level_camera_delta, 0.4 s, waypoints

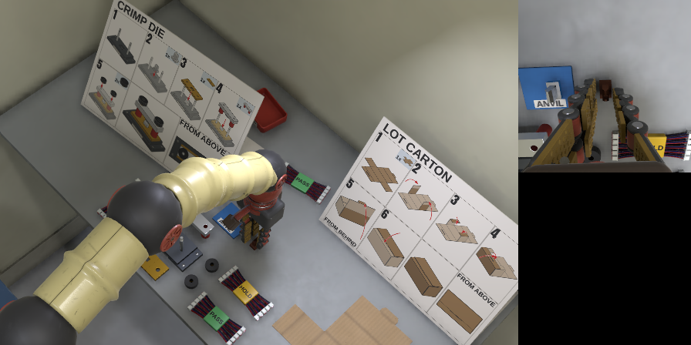R 90 1669 836, -1 100 0, 70 0 -71, 20. Base. Camera 2489, 5 86 51, 100 -6 0

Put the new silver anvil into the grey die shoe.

R482474523500498500500
